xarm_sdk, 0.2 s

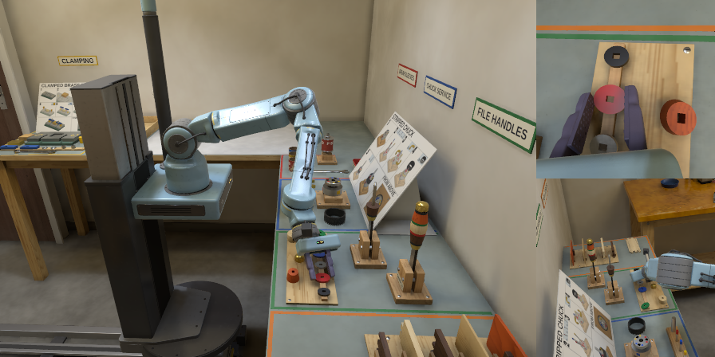R 477 -442 27, 20 -75 -64, -96 -26 1, 36. Base. Camera 419 -1148 592, -6 91 -41, 100 6 -2
arm.set_servo_cartesian([477.3, -442.5, 27.0, 179.3, -50.5, -74.2])
arm.set_gripper_position(419)
base.move(0.0, 0.0, 0.0)

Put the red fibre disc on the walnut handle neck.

arm.set_servo_cartesian([478.5, -442.2, 39.0, 179.3, -50.5, -73.2])
arm.set_gripper_position(350)
base.move(0.1, 0.0, 0.0)
